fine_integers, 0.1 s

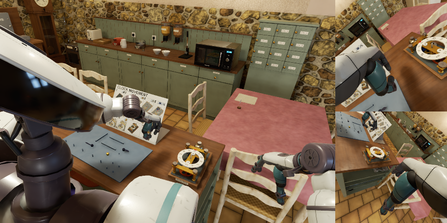R 495 -456 251, 0 0 -100, 87 50 0, 119, tips 21 -14 152, 30 130 154, 6 130 155. L 720 83 163, -1 -1 -100, -94 34 0, 11, tips 24 -35 133, 26 -78 135, 8 -55 92. Base. Camera -108 -245 837, 83 25 -50, 30 -95 3
49538,-45558,25090,-15727,-27176,57,11900,2130,-1361,15190,2994,12960,15360,575,13027,15451,72033,8336,16273,17950,-25668,49,1078,2413,-3531,13264,2621,-7843,13460,846,-5454,9240,0,0,0

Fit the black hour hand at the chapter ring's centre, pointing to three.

49539,-45560,25094,-15727,-27176,85,11900,2124,-1353,15192,2996,12954,15362,572,13022,15453,71922,12051,16173,19514,-24561,-59,802,2401,-3653,13333,2621,-7643,13460,846,-5454,9140,-7,13,0
